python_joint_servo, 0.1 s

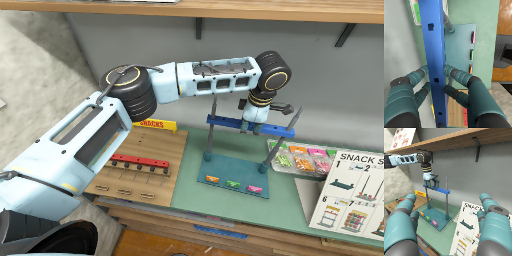R joints 53 138 -88 127 28 59 142, 331 -379 382, 74 67 -5, 67 -74 0, 112, tips 19 -66 131, 19 66 131, -19 66 131, -19 -66 131. L joints 95 7 -89 71 86 -88 68, 538 -28 279, 17 -2 -99, -98 -5 -17, 22, tips 22 -2 127, 19 -40 133, -19 -39 133, -19 -1 123. Torso joints 782. Base. Head 20 46. Camera 128 25 663, 65 24 -72, 34 -94 0
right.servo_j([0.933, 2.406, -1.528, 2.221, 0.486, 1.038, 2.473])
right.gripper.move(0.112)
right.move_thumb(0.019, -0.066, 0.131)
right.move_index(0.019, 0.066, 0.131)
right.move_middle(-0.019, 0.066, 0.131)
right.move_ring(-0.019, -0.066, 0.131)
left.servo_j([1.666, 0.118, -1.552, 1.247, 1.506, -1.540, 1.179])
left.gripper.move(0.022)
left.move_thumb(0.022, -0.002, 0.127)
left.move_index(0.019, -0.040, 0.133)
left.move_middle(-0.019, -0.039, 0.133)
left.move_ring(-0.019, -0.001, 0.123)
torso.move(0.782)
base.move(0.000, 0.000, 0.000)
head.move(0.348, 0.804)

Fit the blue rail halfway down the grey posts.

right.servo_j([0.933, 2.405, -1.529, 2.221, 0.486, 1.038, 2.472])
left.servo_j([1.625, 0.124, -1.609, 1.263, 1.486, -1.467, 1.196])
left.gripper.move(0.007)
left.move_thumb(0.021, -0.011, 0.122)
left.move_index(0.019, -0.024, 0.131)
left.move_middle(-0.019, -0.024, 0.131)
left.move_ring(-0.019, -0.012, 0.115)
